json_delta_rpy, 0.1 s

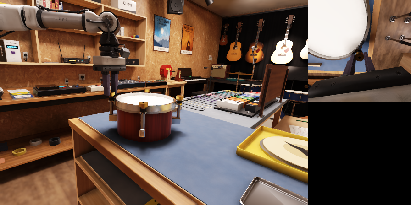R 707 86 153, 0 -1 -100, -97 -25 0, 25. Base. Camera 394 -431 263, 70 67 -24, 70 -71 5

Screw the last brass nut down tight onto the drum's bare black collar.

{"arm": {"rotation": {"roll": -0.1, "pitch": -0.1, "yaw": -13.0}, "grip": 0.01}}
